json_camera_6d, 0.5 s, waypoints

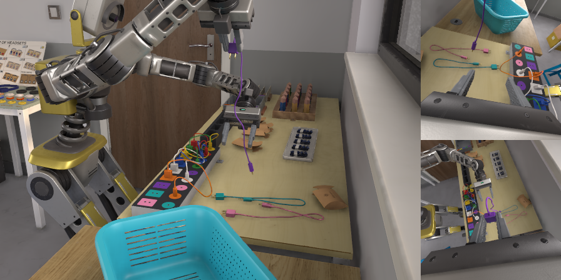R 52 -220 955, 19 53 82, 95 11 -30, 22. L 82 6 1255, -22 82 -52, -96 -9 25, 70. Base. Camera 1320, 0 -94 -34
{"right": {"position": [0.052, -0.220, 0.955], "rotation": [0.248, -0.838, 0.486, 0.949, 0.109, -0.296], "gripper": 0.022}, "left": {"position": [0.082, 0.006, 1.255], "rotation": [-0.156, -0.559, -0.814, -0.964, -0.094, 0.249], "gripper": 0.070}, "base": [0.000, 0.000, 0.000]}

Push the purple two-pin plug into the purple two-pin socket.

{"right": {"position": [0.040, -0.241, 1.001], "rotation": [0.210, -0.854, 0.476, 0.962, 0.094, -0.255], "gripper": 0.000}, "left": {"position": [0.079, 0.012, 1.247], "rotation": [-0.156, -0.577, -0.802, -0.964, -0.089, 0.251], "gripper": 0.070}, "base": [0.000, 0.000, 0.000]}
